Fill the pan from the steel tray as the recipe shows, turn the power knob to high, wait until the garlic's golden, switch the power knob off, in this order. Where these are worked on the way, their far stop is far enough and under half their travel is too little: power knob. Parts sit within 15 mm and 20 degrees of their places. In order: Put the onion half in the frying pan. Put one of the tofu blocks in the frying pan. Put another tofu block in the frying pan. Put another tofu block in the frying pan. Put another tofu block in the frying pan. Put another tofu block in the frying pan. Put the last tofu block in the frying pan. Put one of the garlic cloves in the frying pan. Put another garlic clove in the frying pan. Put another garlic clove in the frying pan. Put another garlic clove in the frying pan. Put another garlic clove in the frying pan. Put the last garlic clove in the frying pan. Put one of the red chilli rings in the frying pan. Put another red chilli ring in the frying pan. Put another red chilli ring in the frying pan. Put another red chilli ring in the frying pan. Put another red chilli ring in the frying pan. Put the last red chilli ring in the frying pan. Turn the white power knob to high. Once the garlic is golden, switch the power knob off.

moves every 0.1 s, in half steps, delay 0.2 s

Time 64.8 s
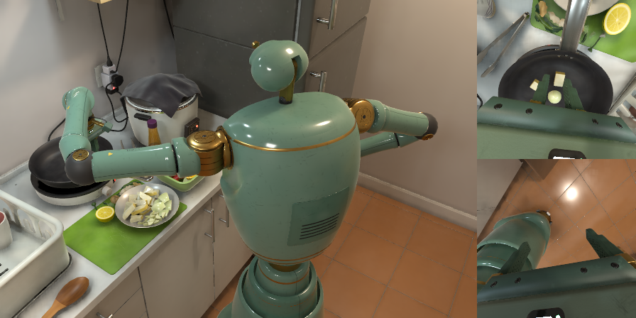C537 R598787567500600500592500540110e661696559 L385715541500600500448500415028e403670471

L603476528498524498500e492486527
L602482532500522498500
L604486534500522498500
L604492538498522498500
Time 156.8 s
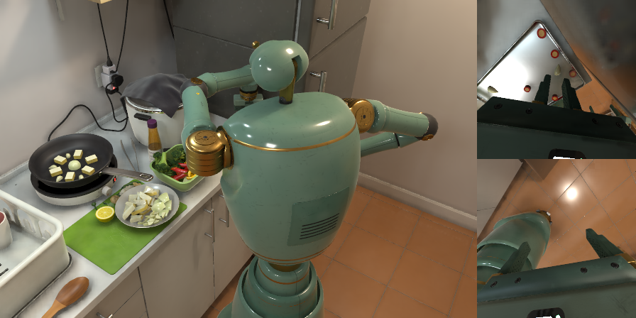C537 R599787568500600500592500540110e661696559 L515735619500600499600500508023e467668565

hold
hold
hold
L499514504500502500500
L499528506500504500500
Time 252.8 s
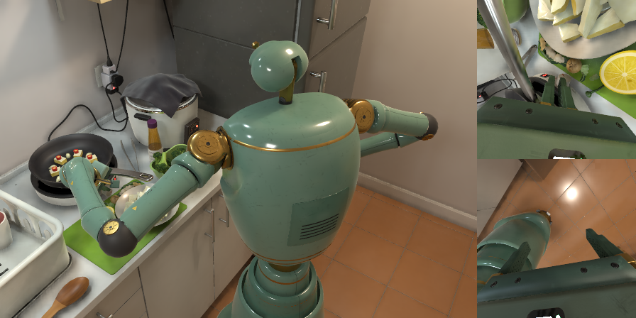C537 R599787567500600500592500540110e661696559 L397732525514577562454561435009e430691431

hold
hold
hold
hold
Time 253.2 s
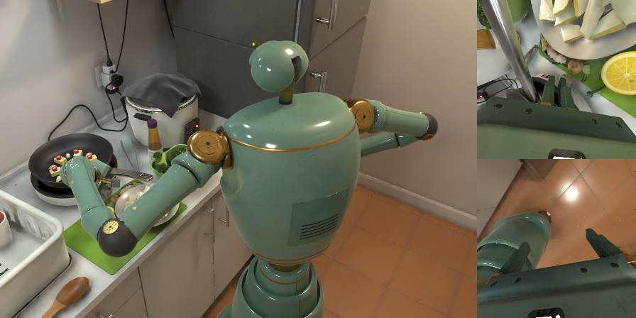C537 R599787567500600500592500540110e661696559 L397732525514577562454561435009e430691431

hold
hold
hold
hold
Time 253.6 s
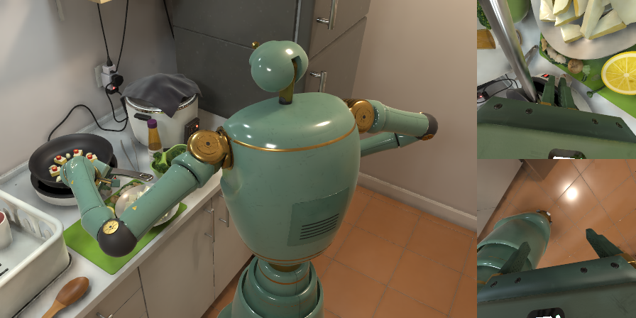C537 R599787567500600500592500540110e661696559 L397732525514577562454561435009e430691431

hold
hold
hold
hold
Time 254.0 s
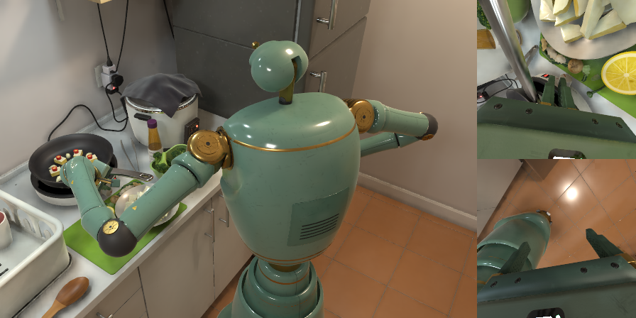C537 R598787567500600500592500540110e661696559 L397732525514577562454561435009e430691431

hold
hold
hold
hold
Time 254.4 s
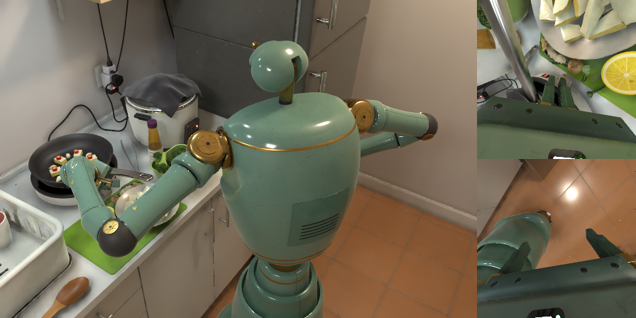C537 R598787567500600500592500540110e661696559 L397732525514577562454561435009e430691431

hold
hold
hold
hold
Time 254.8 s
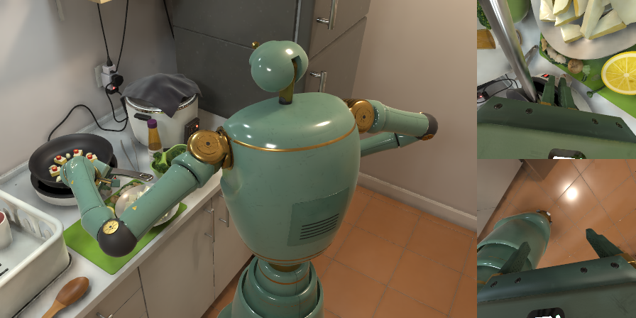C537 R599787567500600500592500540110e661696559 L397732525514577562454561435009e430691431

hold
hold
hold
hold
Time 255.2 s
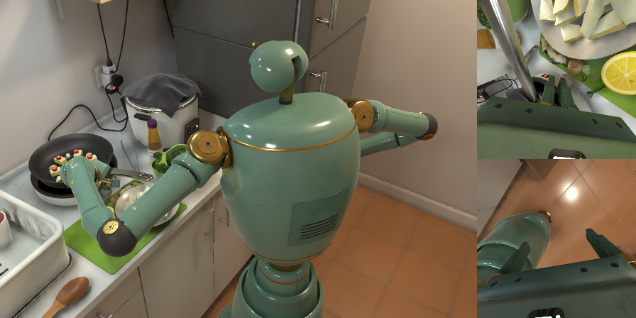C537 R599787567500600500592500540110e661696559 L397732525514577562454561435009e430691431

hold
hold
hold
hold
